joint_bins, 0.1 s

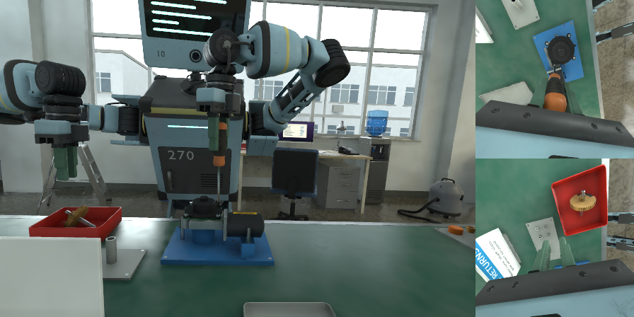R joints 127 56 -83 120 -80 99 -24, 434 -253 187, 1 0 -100, -100 2 -1, 19. L joints 156 27 -105 106 122 -85 130, 437 93 266, 0 0 -100, -84 54 0, 29. Torso joints 376. Base. Camera 995 107 318, -99 6 -15, 5 100 4

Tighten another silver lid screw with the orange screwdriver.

129 128 128 128 128 128 128 44 126 128 130 129 126 128 131 1 127 128 128 128
